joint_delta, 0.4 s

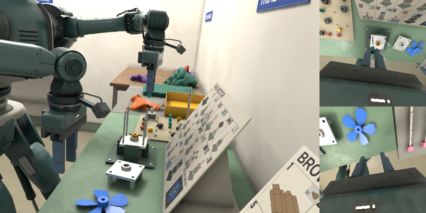R joints 91 73 -100 124 -95 82 -129, 361 -300 125, 1 1 -100, 1 -100 -1, 43. L joints 101 23 -93 92 -80 91 -113, 468 62 231, 1 0 -100, -1 -100 0, 12. Torso joints 379. Base. Camera 613 -819 421, -12 96 -27, 98 15 11

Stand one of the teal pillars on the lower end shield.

L490500495503491490502488 B500500500
